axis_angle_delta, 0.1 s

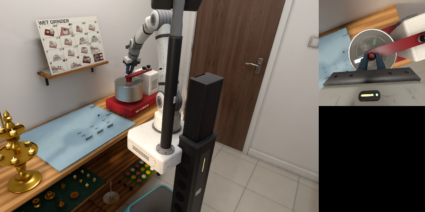R 575 -134 1075, 34 -2 -94, -6 -100 0, 23. Base. Camera -656 809 1611, 62 -64 -46, -69 -72 6

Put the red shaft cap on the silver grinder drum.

position: 0.0 0.0 -0.9; rotation: -0.46 -0.88 0.08 0.1; gripper: 0.0
base: 0.0 0.0 0.0
